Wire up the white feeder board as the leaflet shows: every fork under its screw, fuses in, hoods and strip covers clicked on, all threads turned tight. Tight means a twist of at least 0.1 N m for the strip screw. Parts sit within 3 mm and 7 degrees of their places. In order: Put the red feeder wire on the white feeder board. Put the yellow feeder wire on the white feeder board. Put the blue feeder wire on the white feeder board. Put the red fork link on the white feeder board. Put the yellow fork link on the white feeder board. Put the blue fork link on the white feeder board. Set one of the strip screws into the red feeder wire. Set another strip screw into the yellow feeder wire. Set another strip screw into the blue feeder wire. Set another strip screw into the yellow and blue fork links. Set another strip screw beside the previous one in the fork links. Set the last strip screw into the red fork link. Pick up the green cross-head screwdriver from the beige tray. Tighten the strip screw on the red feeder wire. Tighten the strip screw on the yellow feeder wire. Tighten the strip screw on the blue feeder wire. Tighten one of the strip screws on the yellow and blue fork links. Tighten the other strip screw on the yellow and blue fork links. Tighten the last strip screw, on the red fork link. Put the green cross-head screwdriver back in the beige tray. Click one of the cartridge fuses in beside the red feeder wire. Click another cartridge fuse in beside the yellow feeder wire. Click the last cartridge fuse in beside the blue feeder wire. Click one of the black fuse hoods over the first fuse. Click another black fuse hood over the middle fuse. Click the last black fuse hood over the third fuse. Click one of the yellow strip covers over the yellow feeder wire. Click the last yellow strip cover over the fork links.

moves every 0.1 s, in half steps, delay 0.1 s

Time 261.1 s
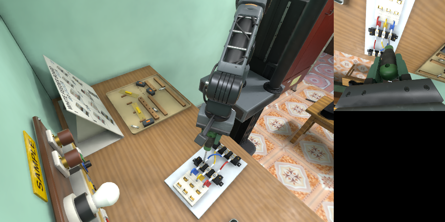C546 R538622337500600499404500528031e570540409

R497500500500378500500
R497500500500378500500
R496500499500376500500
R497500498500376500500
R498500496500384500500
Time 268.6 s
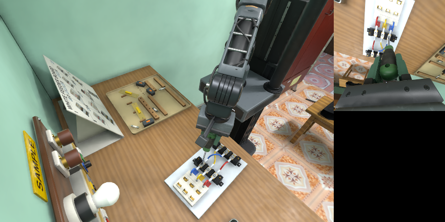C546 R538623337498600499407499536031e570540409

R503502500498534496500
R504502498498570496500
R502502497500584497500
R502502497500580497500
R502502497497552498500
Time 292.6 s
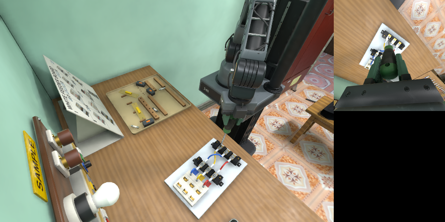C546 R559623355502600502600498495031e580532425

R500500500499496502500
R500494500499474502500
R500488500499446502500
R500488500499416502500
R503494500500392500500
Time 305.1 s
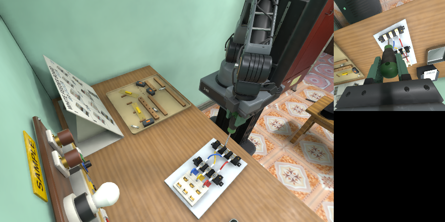C546 R561618352503600498552497415031e581531427

R510500490500462500500
R502500497
hold
hold
R500512500
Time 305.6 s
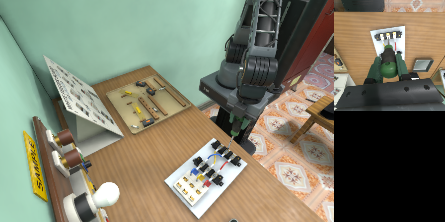C546 R563618349504600499570497429031e581532424

R500522500500508500500
R499518502500548500500
R500506503500592500500
R500502503500616500500
R500502503500620500500
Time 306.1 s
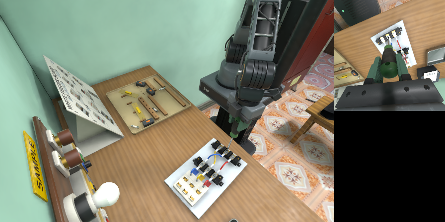C546 R563621350503600498533497405031e580532424

R502502501498618499500
R502502501498618499500
R502502501498618499500
R502502501498612499500
R500502500498572499500
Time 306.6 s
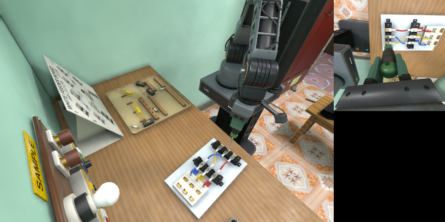C546 R563621350499600496432496427031e581531425

R501502498500528497500
hold
hold
R501502498498544499500
R503502500498590499500
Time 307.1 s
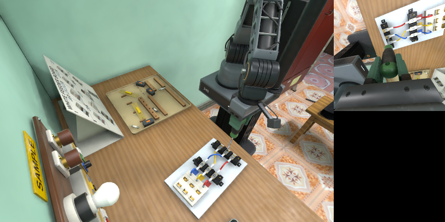C546 R563621350498600497416497446031e581531425

R503504500498610499500
R501502498498612499500
R502502497498612499500
R502504497498614499500
R501502498497612500500
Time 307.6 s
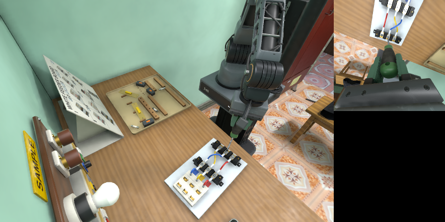C546 R564621350496600500409496542031e582532424

R500502497497612500500
R498502496498612499500
R498502496498612499500
R500502497497614500500
R500502497499612502500
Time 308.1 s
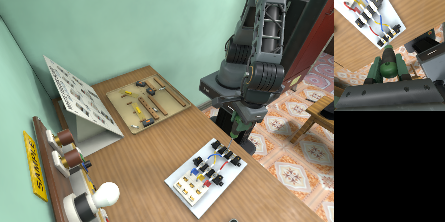C546 R564621350498600504489496599031e581533422

R497502498499612502500
R497502498497614500500
R498502499499612502500
R498502499499612502500
R496502499500612500500
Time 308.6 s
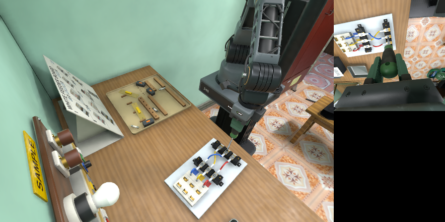C546 R564621349501600504579497561031e581533421

R497502500500606500500
R497502500500568500500
hold
R500502500500504500500
hold
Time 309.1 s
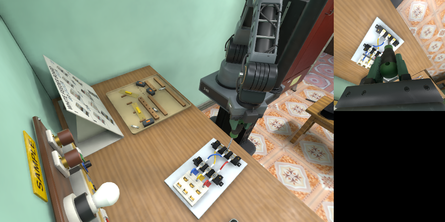C546 R564621349504600502600496504031e580533421

hold
R500496500500474500500
R500488500500444500500
R500488500500414500500
R502494501500392500500
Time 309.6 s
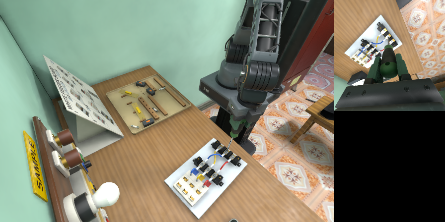C546 R564620349502600503595497530031e580533422

R502500501500380500500
R502500501500376500500
R502500501500378500500
R502498501500378500500
R500498503500378500500
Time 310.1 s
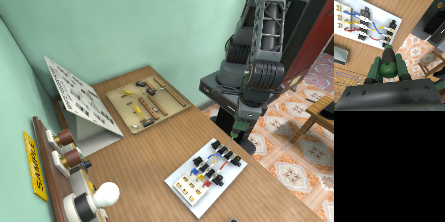C546 R564620350499600503517497598031e581532422

R500500503500378500500
R500500503500378500500
R499500502502378501500
R498498503502378501500
R499500502500378500500
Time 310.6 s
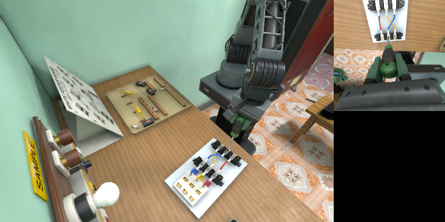C546 R564620350496600500419497558031e582532424

R497500500500378500500
R497500500500376500500
R497498500500376500500
R499498502500378500500
R497498500500376500500
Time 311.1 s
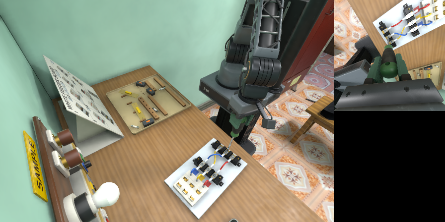C546 R564620350499600497412497452031e582531425

R498500499500378500500
R498500499500378500500
R498500499499384502500
R498506499500426500500
R500514500500480500500
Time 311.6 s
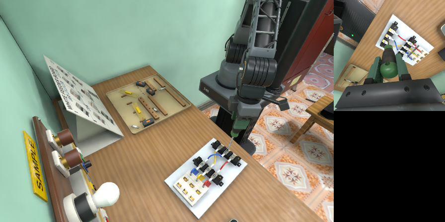C546 R563620350502600497499497400031e581531425

R500512500500544500500
R502504501500590500500
R502504501500612500500
R502502501498618499500
R502502501498618499500
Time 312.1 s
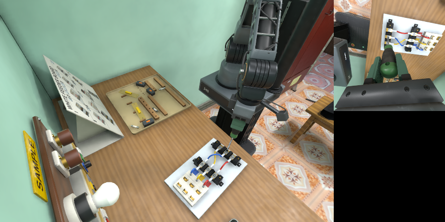C546 R563622350500600496443497418031e581532425

R503504500498620499500
R503504500498620499500
R503504500498618499500
R502504497498618499500
R502502497498618499500
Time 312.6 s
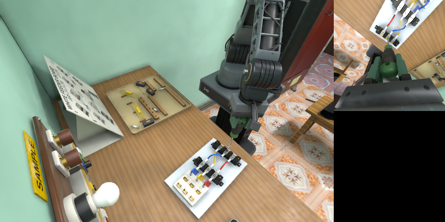C546 R564622350496600499401496511031e582532425

R502502497498618499500
R501504498498618499500
R500502497497618500500
R500502497497618500500
R500502497497618500500
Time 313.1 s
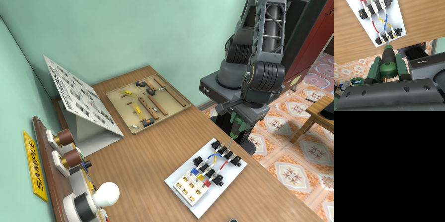C546 R564622350497600503462496592031e581532422

R500502497497618500500
R498502496497618500500
R497502498497618500500
R497502498497618500500
R497502498497618500500
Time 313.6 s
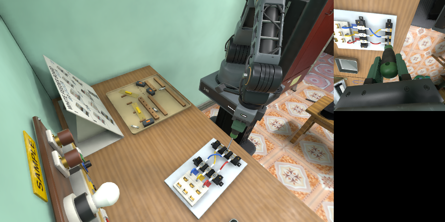C546 R564622350501600504563496578031e581533421

R497504498499618502500
R498504499499610502500
R497504500499572502500
hold
hold
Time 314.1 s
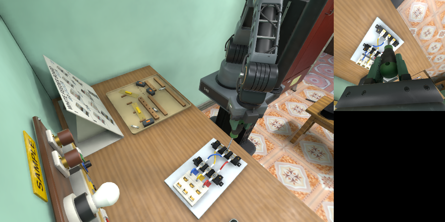C546 R564622349503600502600497504031e580533421

R498502499500500500500
hold
hold
R500496500499474502500
R500488500499444502500
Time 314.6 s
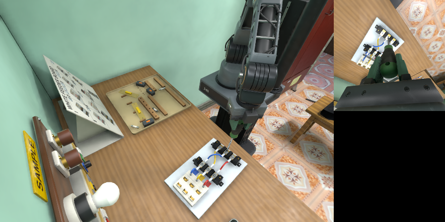C546 R564622349504600503600496505031e580533421

R502488501499414502500
R502494501500392500500
R502500501502380501500
R503500500500378500500
R502500501500378500500
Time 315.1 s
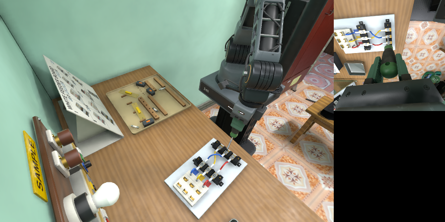C546 R564620349500600504558497581031e581533422

R500498503500376500500
R500498503502378501500
R500500503502378501500
R499500502500378500500
R499500502501376498500
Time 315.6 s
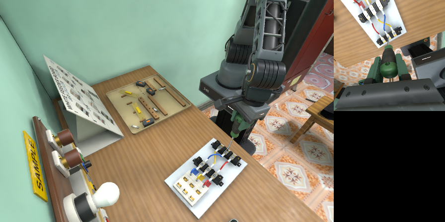C546 R564620350496600502452497588031e582532423

R499498502500378500500
R499500502500376500500
R498500503502378501500
R498500503502376501500
R497498500500378500500
